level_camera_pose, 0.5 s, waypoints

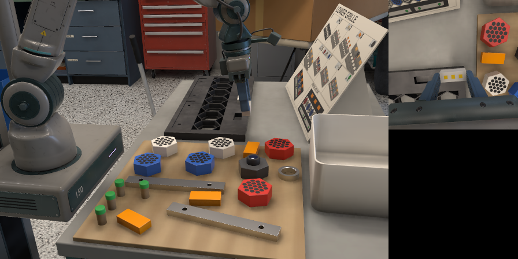R 108 352 944, 14 99 -3, -16 0 -99, 49. Camera 1276, -2 41 91, 100 5 0
R527588486514599497484500401049

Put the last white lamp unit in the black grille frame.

R523596508513599497483500401039
